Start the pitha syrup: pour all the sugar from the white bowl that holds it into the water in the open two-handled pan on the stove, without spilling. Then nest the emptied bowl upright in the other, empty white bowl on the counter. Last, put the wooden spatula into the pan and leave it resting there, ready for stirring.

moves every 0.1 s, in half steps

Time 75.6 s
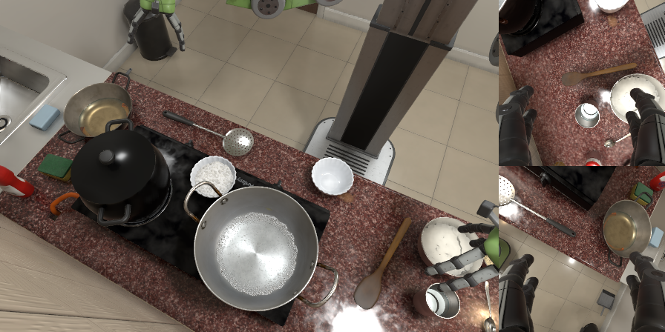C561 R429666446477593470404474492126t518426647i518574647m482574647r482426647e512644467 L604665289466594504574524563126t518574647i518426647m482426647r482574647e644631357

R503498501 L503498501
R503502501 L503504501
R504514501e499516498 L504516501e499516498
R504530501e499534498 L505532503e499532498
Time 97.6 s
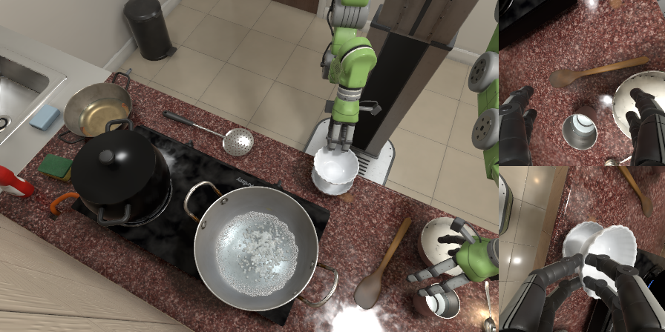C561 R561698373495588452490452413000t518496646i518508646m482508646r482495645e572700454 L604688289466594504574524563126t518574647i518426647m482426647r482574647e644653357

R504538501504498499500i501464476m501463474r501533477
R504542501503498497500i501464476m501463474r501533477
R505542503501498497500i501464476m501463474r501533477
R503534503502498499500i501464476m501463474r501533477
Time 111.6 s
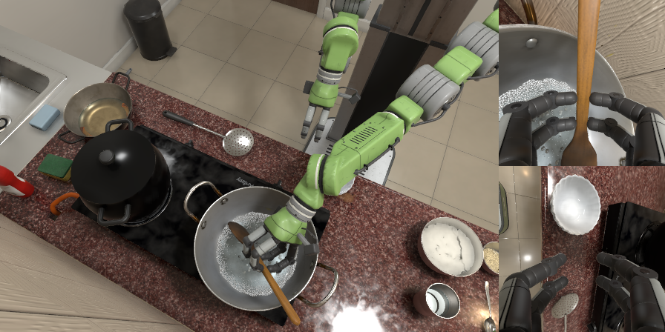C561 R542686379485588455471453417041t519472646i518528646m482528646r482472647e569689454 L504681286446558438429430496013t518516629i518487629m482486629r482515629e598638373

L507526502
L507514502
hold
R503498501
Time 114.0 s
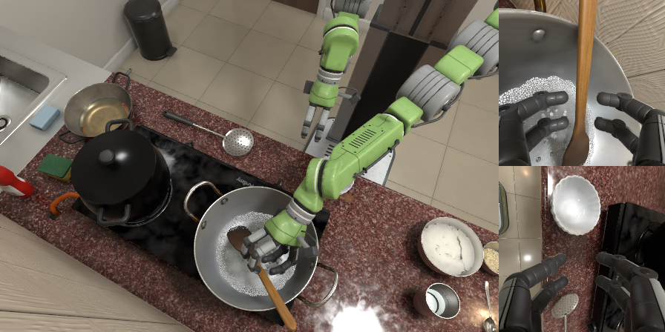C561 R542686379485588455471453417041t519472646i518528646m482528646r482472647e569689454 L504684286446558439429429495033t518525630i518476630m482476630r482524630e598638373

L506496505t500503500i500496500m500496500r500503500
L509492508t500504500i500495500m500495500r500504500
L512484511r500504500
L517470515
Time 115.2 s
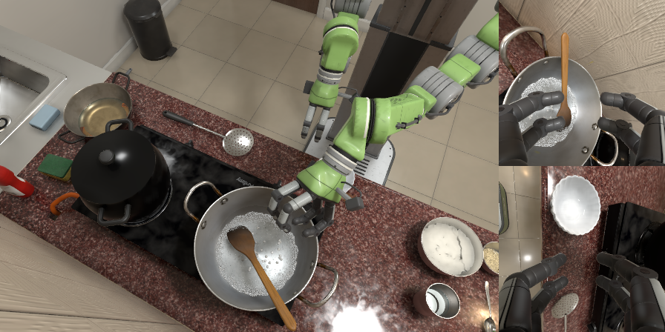C561 R542686379485588455471453417041t519472646i518528646m482528646r482472647e569689454 L520649300446557439430429496042t518529630i518471630m482471630r482529630e607648381

L550446539
L539466530
L525480519
L511492509
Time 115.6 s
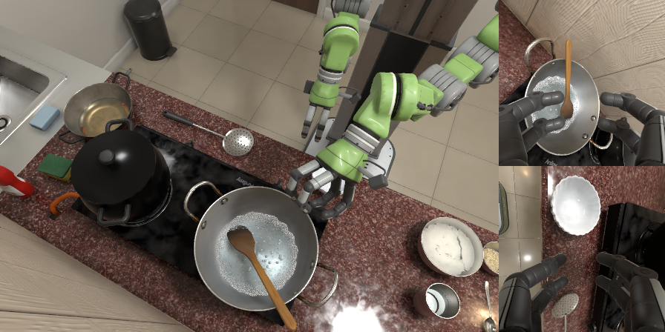C561 R543686379485588455471453417041t519472646i518528646m482528646r482472647e569689454 L527643306446558439430429495042t518529630i518471630m482471630r482529630e611650384

hold
hold
L503498501
hold
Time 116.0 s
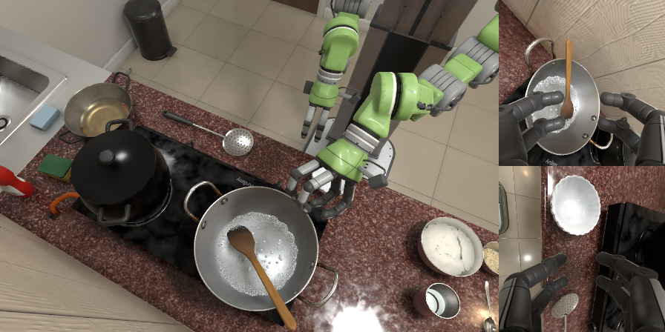C561 R542686379485588455471453417041t519472646i518528646m482528646r482472647e569689454 L527643306446558439429429495042t518529630i518471630m482471630r482529630e611650384

hold
L504498501
L504498501
hold
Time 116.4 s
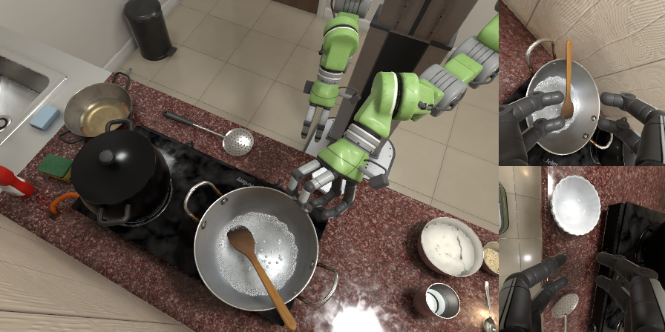C561 R542686379485588455471453417041t519472646i518528646m482528646r482472647e569689454 L527643305446558439429429495042t518529630i518471630m482471630r482529630e611650384

hold
hold
hold
hold
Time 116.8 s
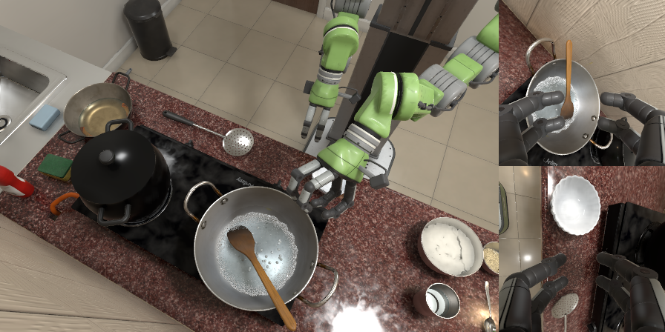C561 R542686379485588455471453417041t519472646i518528646m482528646r482472647e569689454 L527643306446558439429429495042t518529630i518471630m482471630r482529630e611650384

hold
hold
hold
hold
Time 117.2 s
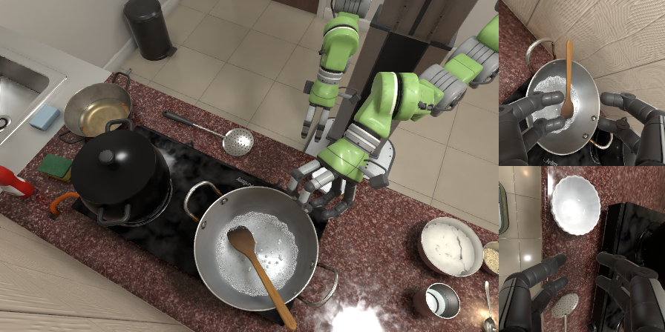C561 R542686379485588455471453417041t519472646i518528646m482528646r482472647e569689454 L527643305446558439429429495042t518529630i518471630m482471630r482529630e611650384

hold
hold
hold
hold
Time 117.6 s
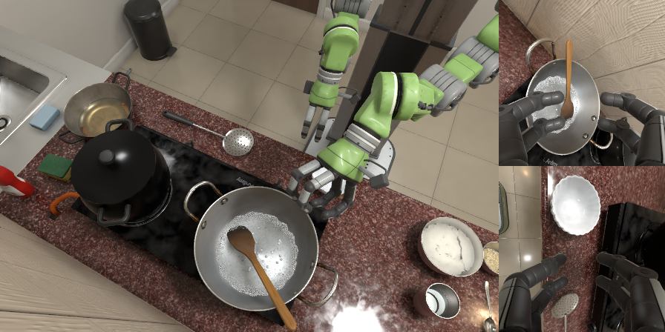C561 R542686379485588455471453417041t519472646i518528646m482528646r482472647e569689454 L527643305446558439429429495042t518529630i518471630m482471630r482529630e611650384

done
